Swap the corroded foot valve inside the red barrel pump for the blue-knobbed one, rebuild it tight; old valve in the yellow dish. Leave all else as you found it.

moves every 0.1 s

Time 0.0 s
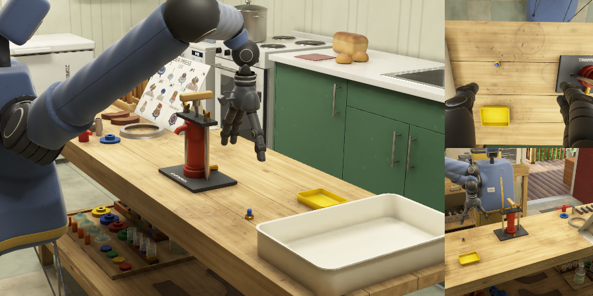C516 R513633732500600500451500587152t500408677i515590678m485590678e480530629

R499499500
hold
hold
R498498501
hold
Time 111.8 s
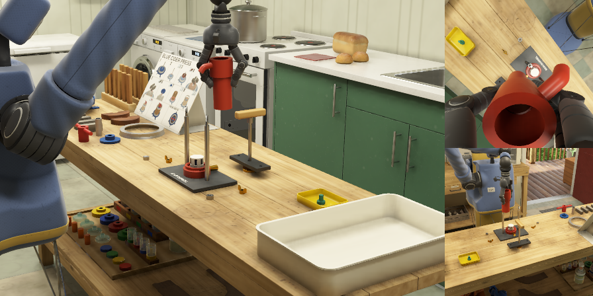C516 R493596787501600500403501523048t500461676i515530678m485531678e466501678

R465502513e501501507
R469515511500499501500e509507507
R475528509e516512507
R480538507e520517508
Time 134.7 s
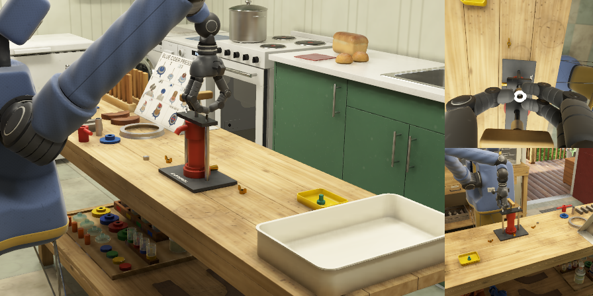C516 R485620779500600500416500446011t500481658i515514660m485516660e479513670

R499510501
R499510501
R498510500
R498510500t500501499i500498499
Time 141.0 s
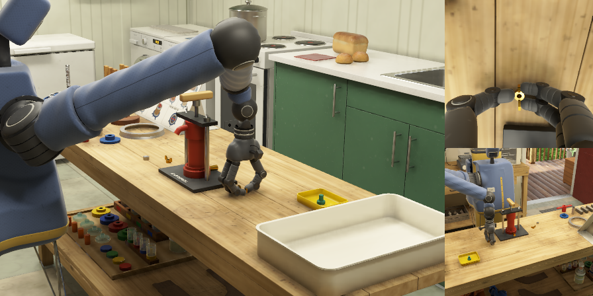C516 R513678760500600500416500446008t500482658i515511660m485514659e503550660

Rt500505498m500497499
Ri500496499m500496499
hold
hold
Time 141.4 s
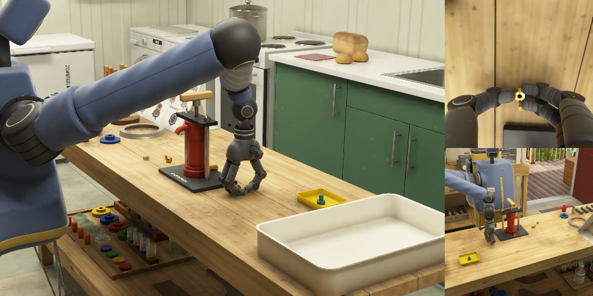C516 R513678760500600500416500446007t500483658i515511660m485513660e503550660

R499489501i500497499
R498476501e494488496
R497461502e489480495
R496450503e486477494
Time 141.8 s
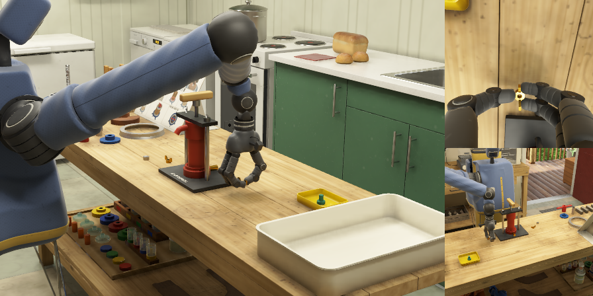C516 R513669760500600500416500446007t500483658i515511660m485513660e501545658

R494445504e484475495
R492443505t500505498i500496498m500496498e483474497
R488443509e483474501
R484444511m500495498e483474504
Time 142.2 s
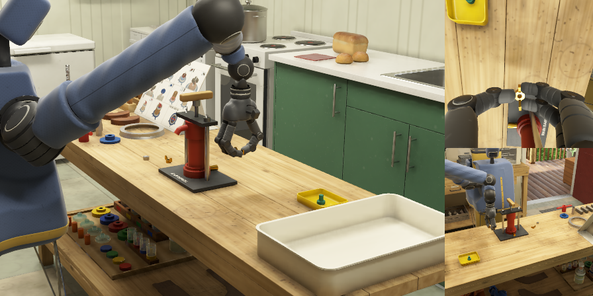C516 R509645762500600501416500446006t500483658i515511660m485513660e493533657

R480447514t500506498i500495498e483474507
R476450517m500494498e481472511
R471455521e474464516
R466460524e474466518
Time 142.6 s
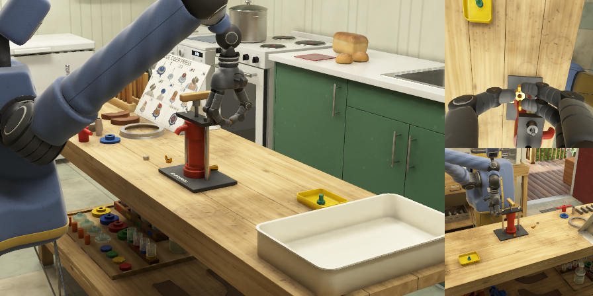C516 R499624769500600500416500446006t500483659i515511660m485513660e483519661

R464472525e483478518
R467485523t500505497m500495497
R478499516t500506497
R487508508
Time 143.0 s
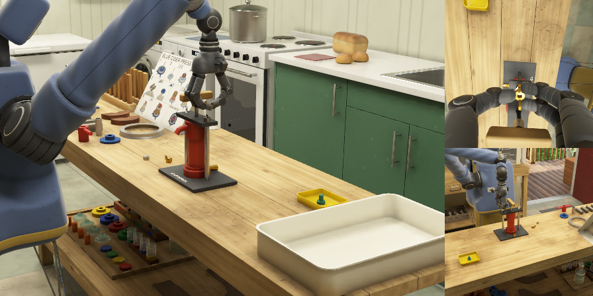C516 R486617778501600500416500446006t500483659i515511660m485513660e478512669

R494507503t500505497i500496498
Rt500504498i500497498m500496498
hold
hold
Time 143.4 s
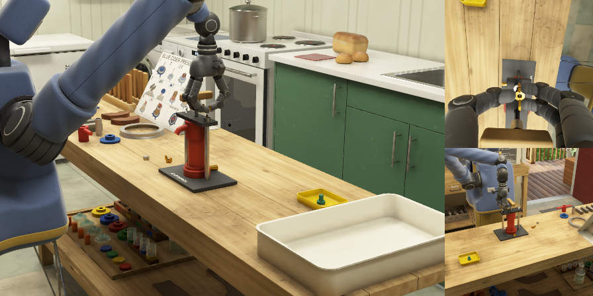C516 R485619779500600500416500446006t500483659i515511660m485513660e479513670

R499503501
R499506501
R499508501
R499506500
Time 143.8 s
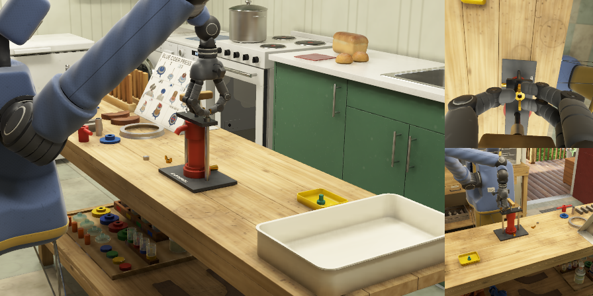C516 R485622779500600500416500446006t500483659i515511659m485513660e480514670

R498503500
Ri500496499
Rt500506497i500496498m500495498
Ri500495498
R499499501
hold
hold
R498499501
R499499500
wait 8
R498499501t500503499i500497499m500497499
R498500502t500501500i500499500m500499500
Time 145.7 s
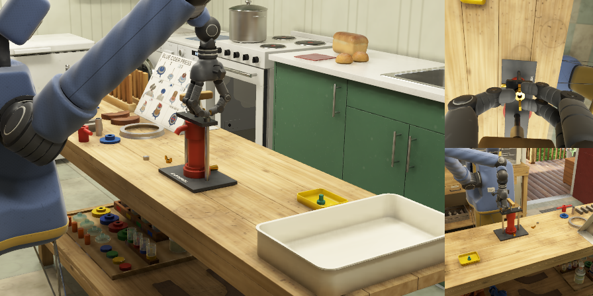C516 R485622779500600500416500446006t500483658i515511660m485513660e481515670

Rt500499500i500501500m500501500
R498499501t500497500i500503500m500503500
R498496501t500496500i500504500m500504500
R498492501t500493500i500511500m500508500
R498488501t500486500i500518500m500515500
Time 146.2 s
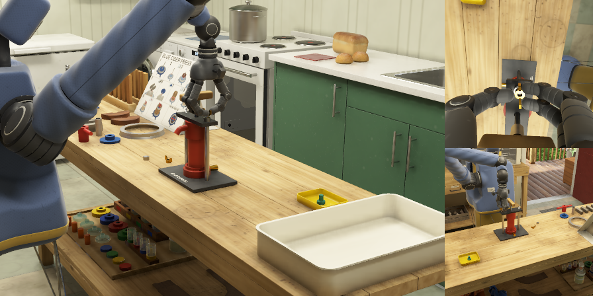C516 R485621779500600500416500446016t500479659i515516660m485518660e480514670

R498487500t500483504i500523506m500521506
R495488497t500481514i500522516m500521516
R491490493t500484517
R488494490m500507509
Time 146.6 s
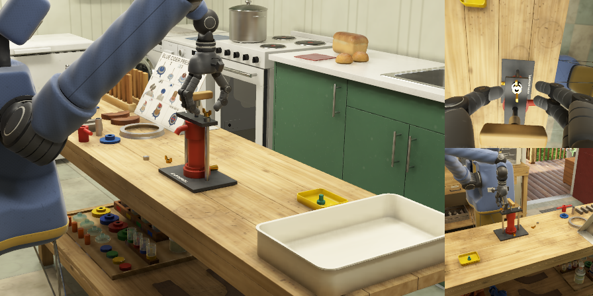C516 R483617778500600500416500446063t500457671i515542674m485542674e478513668

R487497488i500506504m500506504
R490498482t500499501e497501480
R492499477i500503502e496502475
R486499479t500499500m500501501e497502478
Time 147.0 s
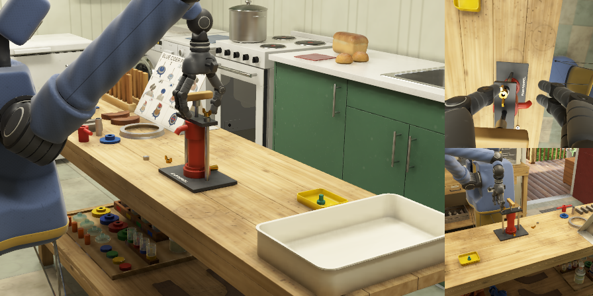C516 R480616770500600500416500446074t500451677i515547678m485547678e476513660

R478499486500500500500
R473499500t500501500
R475499512
R485499522t500503500
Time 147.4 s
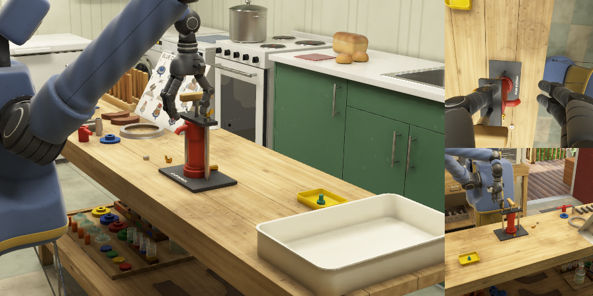C516 R470616768501600500416501446075t500450677i515547678m485548678e476512659

R496499527t500502500
R510500524e503499521
R519500516
R524499502
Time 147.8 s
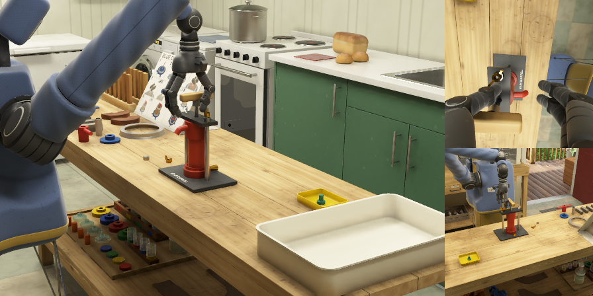C516 R473616778500600500416500446071t500454677i515547678m485548678e476511668

R523499490t500497500
R514499480t500496500
R503499475
R489499477t500498500e496501478
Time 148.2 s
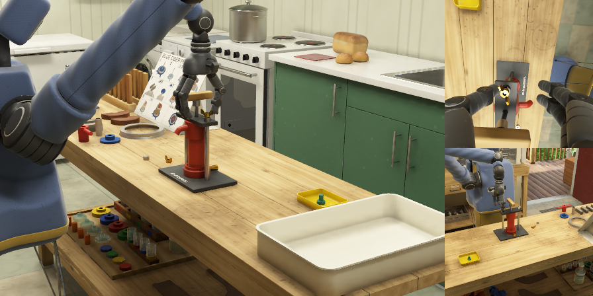C516 R480616771500600501416500446076t500449677i515547678m485547678e477513660

R479499484e494498484
R473498496t500502500
R474499508
R482499520t500504500
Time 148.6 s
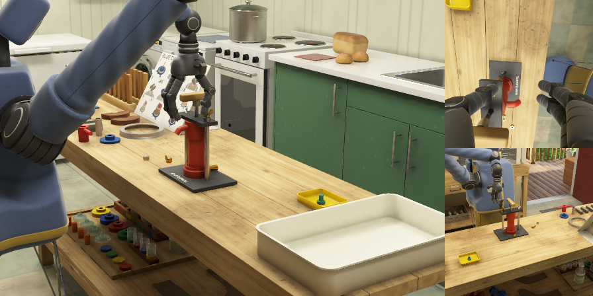C516 R471616768501600501416501446077t500448677i515547678m485547678e475512658

R492500526t500504500
R505499525t500502500
R517499519e503500516
R523499507
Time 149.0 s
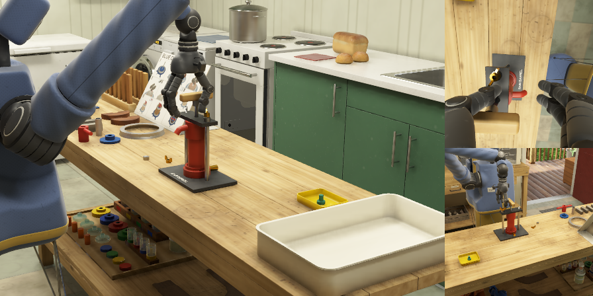C516 R472617777500600500416500446070t500455676i515547678m485547678e476511668

R524499495t500497500
R518499482t500496500
R507499476t500496500
R493499476t500497500
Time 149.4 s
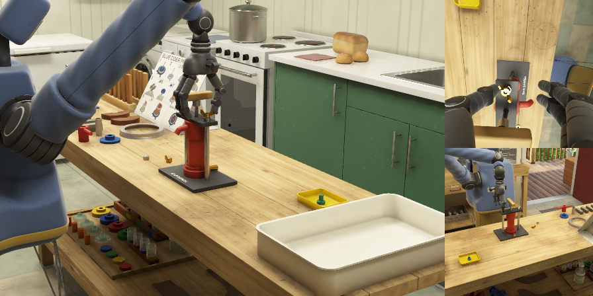C516 R480617772500600501416500446075t500450676i515547678m485547678e477513661

R482499480e496501481
R475499491t500501500e495498492
R473499504t500503500
R479499517t500504500
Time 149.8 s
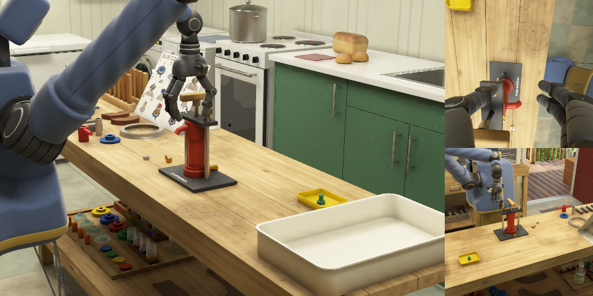C516 R472617767501600501416501446078t500447677i515547678m485547678e475512658

R488499524t500505500
R501499526
R513499522e503499519
R521500511
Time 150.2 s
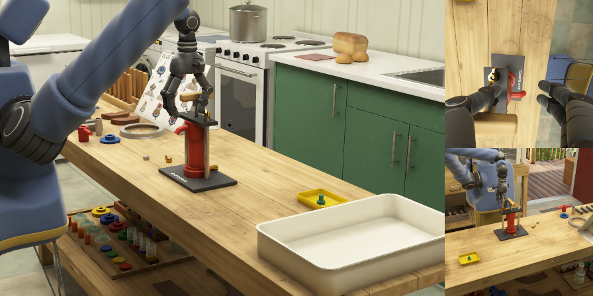C516 R472617777500600500416500446070t500455676i515547678m485547678e476511668

R524500499t500497500
R520499486t500496500
R512499478t500495500
R498498475
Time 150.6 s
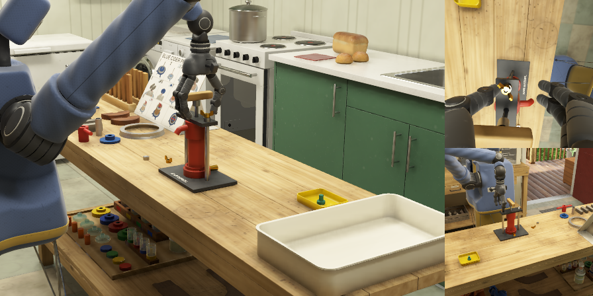C516 R480617773500600501416500446074t500451676i515547678m485547678e477513663

R485499478e495501478
R477499488
R473499500
R476499513t500504501
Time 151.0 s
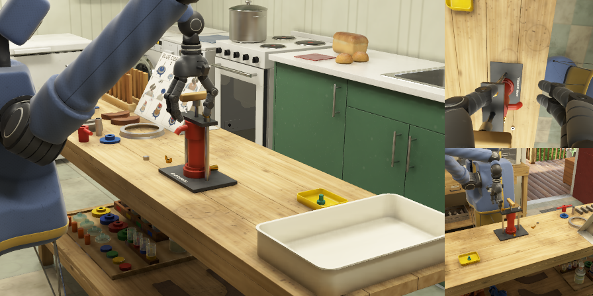C516 R473617767500600501416501446078t500447676i515547678m485547678e475512657

R484499522
R497499526t500504500
R509499524t500501500e502498522
R519500515
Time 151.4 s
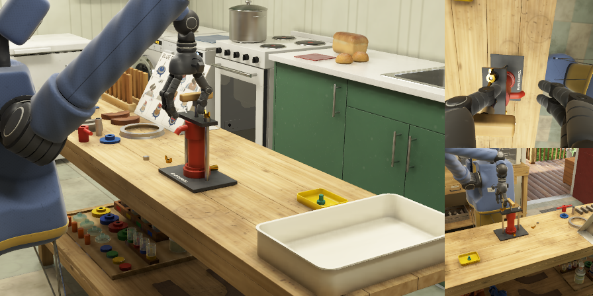C516 R471617776500600500416500446071t500454677i515547678m485547678e476510667

R524499504t500497500
R522499490
R515499480t500496500
R502499475t500496500
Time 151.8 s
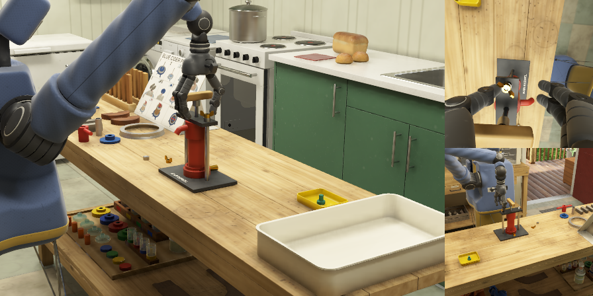C516 R480617774500600500416500446074t500451677i515547678m485547678e477512664

R492499476e496502477
R491499486
R495498496t500502500
Rt500503500
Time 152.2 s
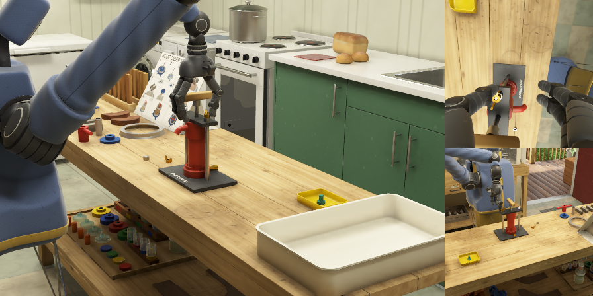C516 R478617767500600501416501446078t500447677i515547678m485547678e476513657

Rt500504500
R498499500t500504500
Rt500504500
R497499500t500505500
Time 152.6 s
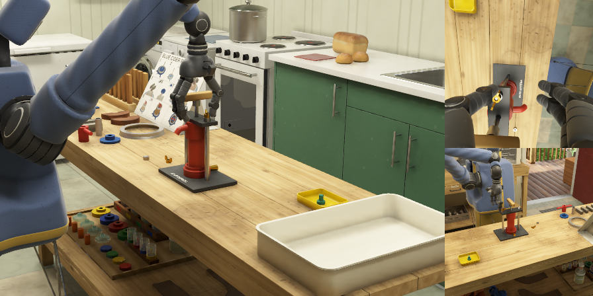C516 R478617767500600500416500446076t500449677i515547678m485547678e476513657

R495499499
R493499498t500505499
R493499498
R493499499t500505499
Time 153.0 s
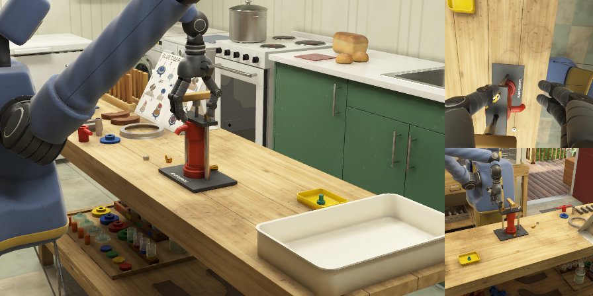C516 R477617766500600500416500446075t500450677i515547678m485547678e476513657

R492498499
R492498500t500506500
R492498500
R491499501
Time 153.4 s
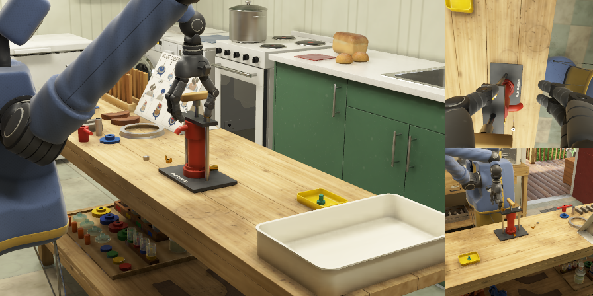C516 R475617766500600500416500446076t500449677i515547678m485547678e476513656

R491499502t500508500
R491499503t500509499
R491499503
R500499499500499500500t500510499
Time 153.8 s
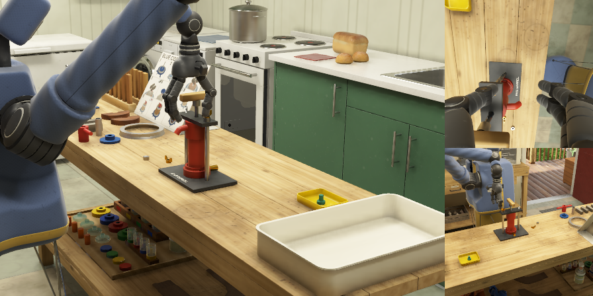C516 R473617766500600500415500447078t500447677i515547678m485547678e475512657

Rt500511499
R499499500t500509499
Rt500503500
Rt500501500
Rt500499501
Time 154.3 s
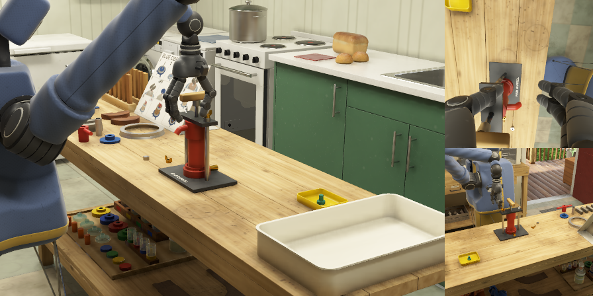C516 R473617766500600500415500447067t500458676i515547678m485547678e476513656

R498492501t500502492i500492489m500492489
R497481502500499500500t500506486i500488483m500488483
R495469507t500507484i500488484m500488484
R492460513t500507489i500490491m500490491e482482509
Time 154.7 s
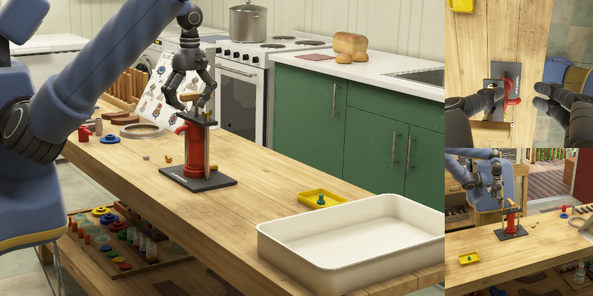C516 R473610767500600501416500446049t500464664i515535664m485535663e473510656

R486460523i500491497m500491497e481479519
R480468534t500503498i500498499m500497499e485481530
R476481543t500502499i500496499m500496499e492486540
R472494550t500500502i500499499m500499499e497492548
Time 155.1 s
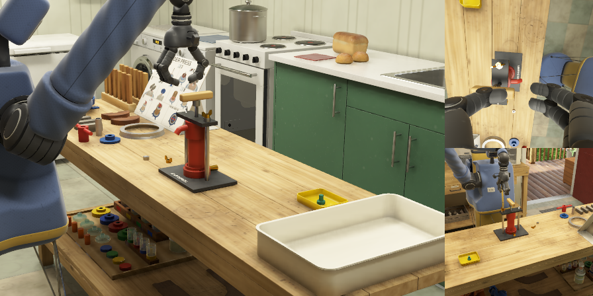C516 R465597780500600500416500446038t500468658i515529660m485529660e466501669

R470505553t500498502i500495499m500496499e501498552
R469514553t500504500i500498500m500498500e504503553
R470521550t500503499i500499500m500499500e507507552
R471527548t500504499e508511552
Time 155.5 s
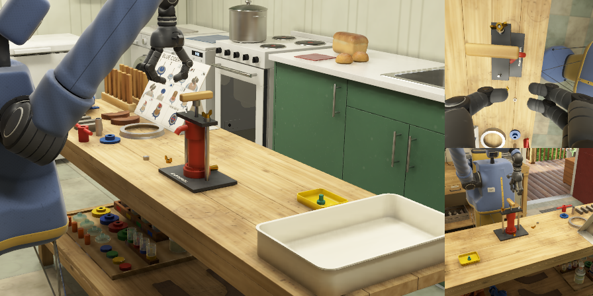C516 R452602803501600499416500446033t500471659i515526660m485526660e465501693

R473532546t500501499i500499500m500499500e508515552
R474537545t500501500i500500501m500500501e508518552
R476540542
R477543539501500500500i500501500
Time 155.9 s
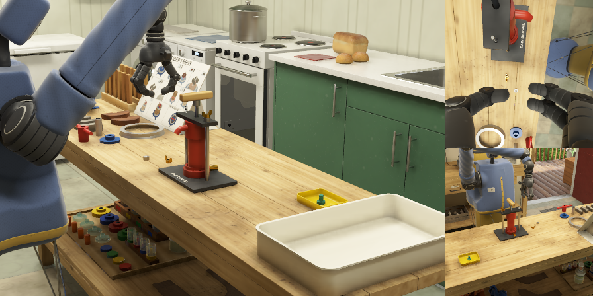C516 R441618822500600499416500446031t500472658i515526660m485526660e467507717

R479547535
R480550533e507527546
R483552529e507529543
R485555525501499500500e508532540
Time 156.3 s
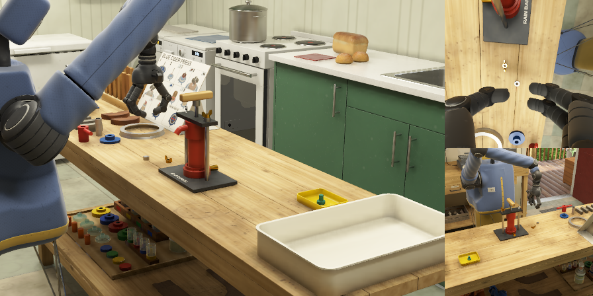C516 R433639837500600499416500446032t500472659i515526660m485526661e468518738

R489557519e510534536
R491558514e511535532
R494550508e511531524
R497538503e509524515
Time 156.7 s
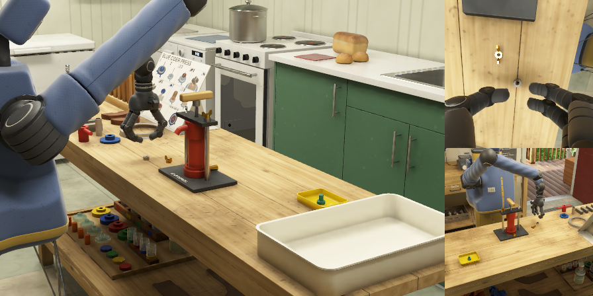C516 R429663843500600499416499445032t500472659i515526660m485526661e471531753

R499522501
hold
R499501499
hold
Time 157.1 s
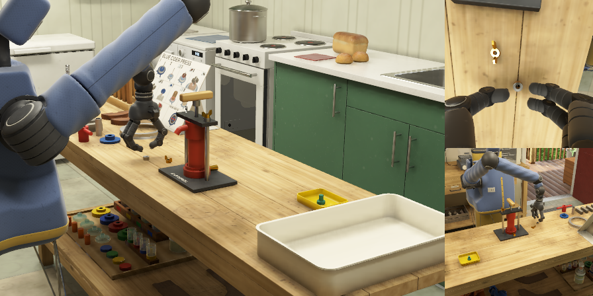C516 R429669843500600500416500445032t500472659i515526660m485526661e472535754

hold
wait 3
R499500500
hold
hold
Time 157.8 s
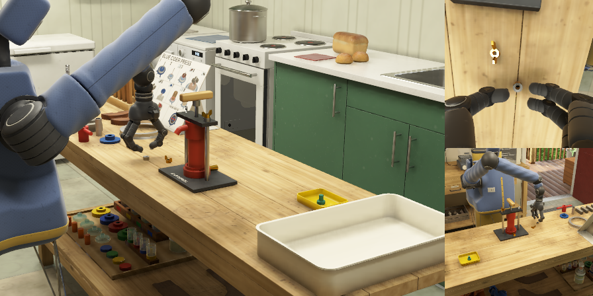C516 R429669843500600500416500445032t500472659i515526660m485526661e473535754

R499499500
R499500500
R499508500
R499517500
R500521500
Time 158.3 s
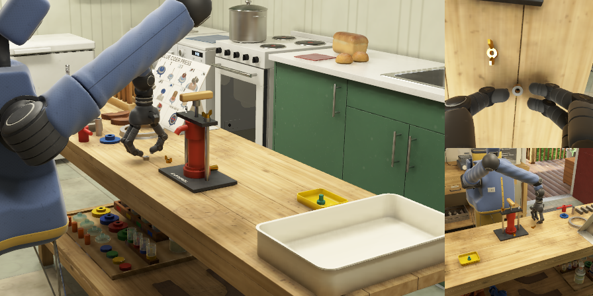C516 R429675843500600500416500445032t500472659i515526660m485526661e474538756

R499519500
R499511500
hold
hold
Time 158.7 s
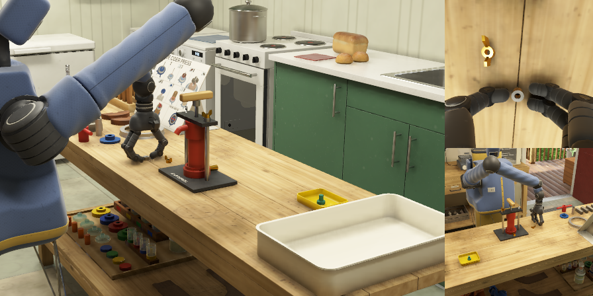C516 R429678843500600500416500445031t500472658i515526660m485526660e475541758

hold
R499500500t500505500i500495500m500495500
hold
hold
Rt500503500i500495500m500495500
